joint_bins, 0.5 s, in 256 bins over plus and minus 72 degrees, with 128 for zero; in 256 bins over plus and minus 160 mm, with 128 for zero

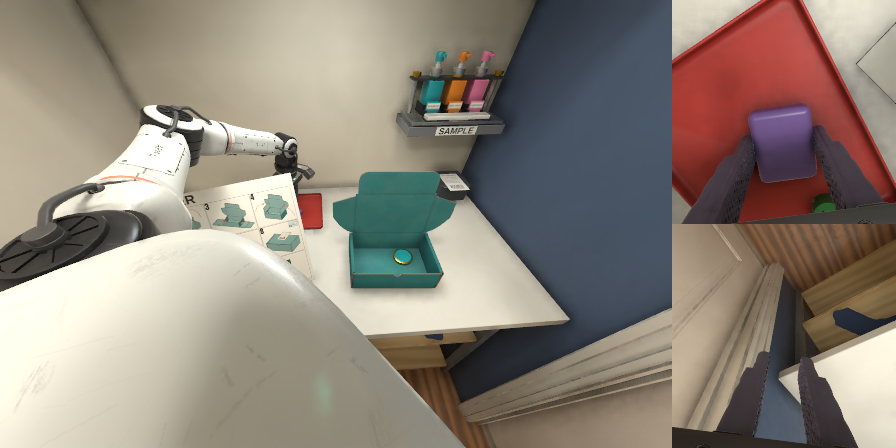R joints 120 51 -111 118 92 -71 52, 478 -192 240, 34 8 -94, -24 97 0, 30. L joints 91 75 -120 61 -79 66 -74, 394 653 20, -4 6 -100, -85 -53 0, 57. Torso joints 384. Base. Head 50 44. Camera 123 64 558, 46 56 -69, 77 -64 0

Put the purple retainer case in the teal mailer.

128 128 128 128 128 128 128 59 136 132 131 133 122 138 130 106 128 128 128 128 128 128
